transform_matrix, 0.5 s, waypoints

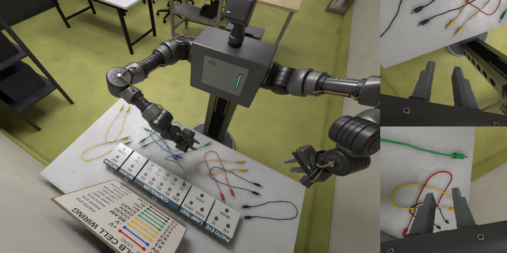R 401 2 113, -34 50 -80, -92 -1 39, 26. L 406 396 330, -19 -21 -96, -50 -82 28, 26. Base. Camera 787 137 946, -49 -22 -84, -45 89 3
right matrix: -0.190 -0.920 -0.343 0.401 -0.867 -0.007 0.497 0.002 -0.460 0.392 -0.797 0.113; gripper: 0.026
left matrix: 0.846 -0.499 -0.190 0.406 -0.531 -0.822 -0.207 0.396 -0.053 0.276 -0.960 0.330; gripper: 0.026
base: 0.000 0.000 0.000

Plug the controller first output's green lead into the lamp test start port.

right matrix: 0.494 -0.684 -0.537 0.357 -0.525 -0.727 0.443 0.010 -0.693 0.063 -0.718 0.076
left matrix: 0.846 -0.499 -0.190 0.406 -0.531 -0.822 -0.207 0.396 -0.052 0.276 -0.960 0.330
